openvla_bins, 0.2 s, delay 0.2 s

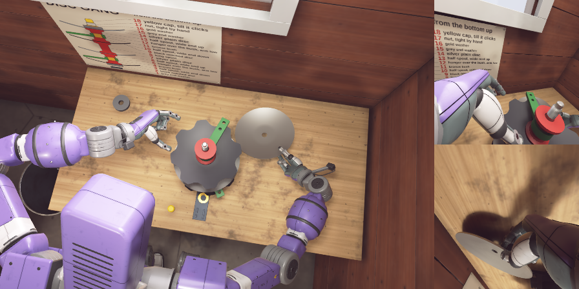R 237 19 1314, -60 -77 23, 0 28 96, 3, tips 16 47 122, 23 65 125, 6 66 124, -10 42 57. L -134 -36 1056, 68 35 64, -25 94 -25, 57, tips 15 2 124, 15 -96 125, 6 -44 74, -10 -41 66. Base. Camera 1349, 0 -26 -97

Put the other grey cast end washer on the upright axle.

142 115 95 130 123 119 0 128 128 128 128 128 128 128 128 128 128 128 128 102 119 153 127 120 108 151 128 128 128 128 128 128 128 128 128 128 128 128 128 128 128
